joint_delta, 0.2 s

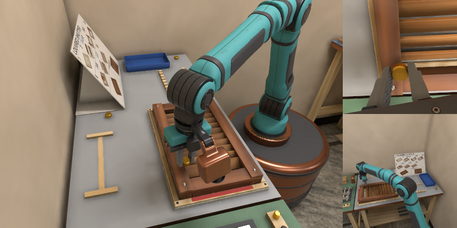R joints -41 22 79 0 79 -64, 676 527 91, 0 -1 -100, -97 -26 0, 25. Camera 793 966 607, -13 -77 -62, -99 16 2

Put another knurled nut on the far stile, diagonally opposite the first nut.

R481538443505516428475
